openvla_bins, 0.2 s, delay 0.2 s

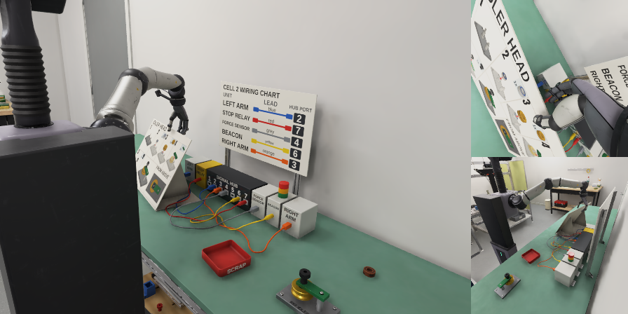R -262 -109 1325, -35 93 -11, 51 29 81, 38, tips 12 14 104, 18 65 105, 3 64 106, -11 65 102. Base. Camera 585, 4 -95 -32

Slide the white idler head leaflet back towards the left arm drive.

133 111 129 128 128 128 139 128 128 128 128 128 128 128 128 128 128 128 128 128 128 128
